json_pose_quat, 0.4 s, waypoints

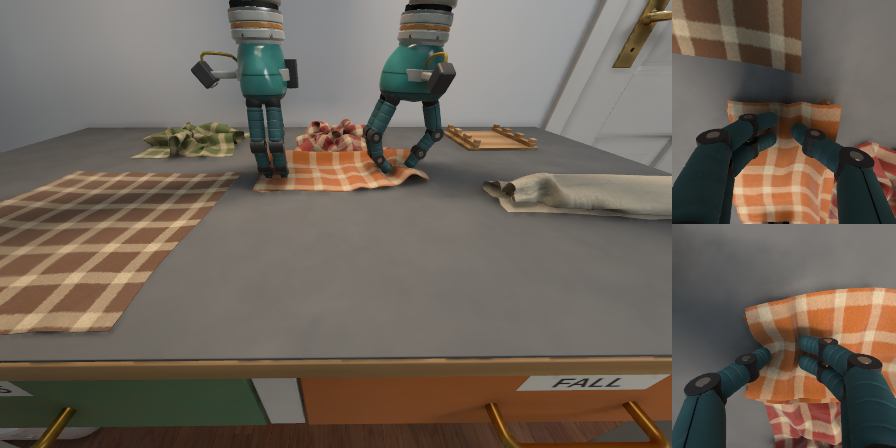R 555 -97 195, 0 5 -100, -18 98 5, 27, tips 0 -22 145, 12 22 146, -12 22 146. L 540 91 195, -1 0 -100, 100 6 -1, 14, tips 0 16 145, 12 -15 146, -12 -15 147. Base. Head 0 35. Camera 186 0 330, 82 0 -57, 0 -100 0
{"right": {"position": [0.555, -0.097, 0.195], "rotation": [0.002, -0.090, 0.996, 0.024], "gripper": 0.027, "thumb": [0.000, -0.022, 0.145], "index": [0.012, 0.022, 0.146], "middle": [-0.012, 0.022, 0.146]}, "left": {"position": [0.540, 0.091, 0.195], "rotation": [0.004, -0.684, -0.729, 0.004], "gripper": 0.014, "thumb": [0.000, 0.016, 0.145], "index": [0.012, -0.015, 0.146], "middle": [-0.012, -0.015, 0.147]}, "base": [0.000, 0.000, 0.000], "head": [0.001, 0.610]}

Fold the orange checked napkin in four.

{"right": {"position": [0.555, -0.095, 0.193], "gripper": 0.025, "thumb": [0.000, -0.020, 0.144], "index": [0.012, 0.019, 0.145], "middle": [-0.012, 0.020, 0.145]}, "left": {"position": [0.540, 0.092, 0.194], "rotation": [0.002, -0.682, -0.731, 0.002], "gripper": 0.015, "thumb": [0.000, 0.016, 0.146], "index": [0.012, -0.018, 0.148]}, "head": [-0.002, 0.606]}
